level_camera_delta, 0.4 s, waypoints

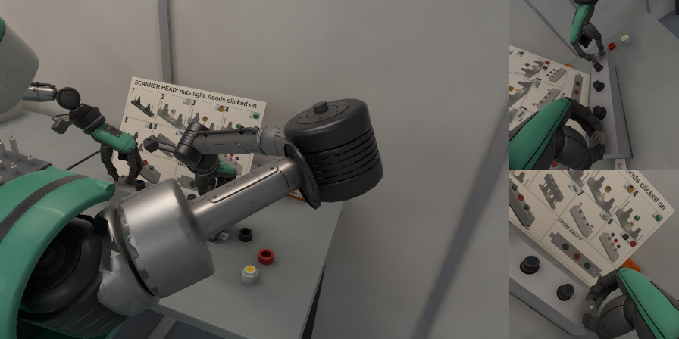R -74 504 720, 1 100 -1, 32 1 95, 16, tips 15 30 124, 24 62 126, 5 61 125, -10 41 56, -22 41 51. L -303 504 811, 0 100 -1, -100 0 -1, 16, tips 14 -31 124, 24 -62 125, 6 -61 125, -10 -41 57, -21 -40 52. Base. Camera 598, 3 50 87, 100 -5 0

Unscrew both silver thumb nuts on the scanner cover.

R502502500500429501486t500522493i499488496m500491496r499502499l500500500 L500500498500430500486t505481494i498512496m500510496r499499499l500498499 B500500500
